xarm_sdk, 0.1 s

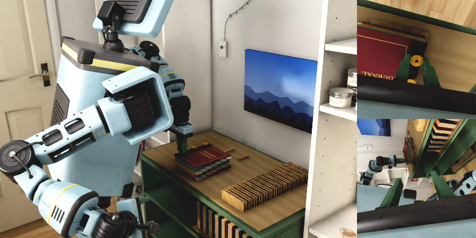R 25 -339 177, 69 65 -32, -3 -42 -91, 60. L 374 170 94, 0 0 -100, -16 99 0, 25. Base. Camera -281 -1275 817, 38 86 -34, 91 -42 -4
right.set_servo_cartesian([24.9, -338.7, 176.6, -109.4, -15.7, -41.6])
right.set_gripper_position(462)
left.set_servo_cartesian([374.4, 170.5, 93.9, 179.9, 0.2, -170.9])
left.set_gripper_position(191)
base.move(0.0, 0.0, 0.0)

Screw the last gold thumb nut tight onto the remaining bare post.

right.set_servo_cartesian([24.9, -338.9, 176.7, -109.3, -15.7, -41.6])
left.set_servo_cartesian([373.8, 168.4, 93.9, 179.9, 0.2, -198.9])
left.set_gripper_position(3)
base.move(-0.1, -0.1, 0.0)
